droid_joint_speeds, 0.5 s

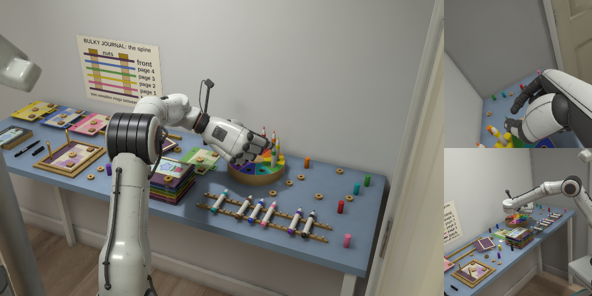R joints -43 26 87 -98 105 149, 683 217 128, 82 -19 -54, -21 -98 3, 0, tips 29 47 177, 30 81 176, 8 57 90, -14 54 83, -31 53 78. Torso joints 287. Base. Camera -168 -559 811, 56 65 -52, 75 -66 0

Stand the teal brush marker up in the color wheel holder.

[0.02, -0.14, -0.01, 0.31, 0.03, -0.79, 0.99, 0.000, 0.000, 0.000, 0.000, 0.000, 0.000, 0.000, 0.000, 0.000, 0.000, 0.000, 0.000, 0.000, 0.000, 0.000, 0.000, 0.000, 0.000, 0.000]
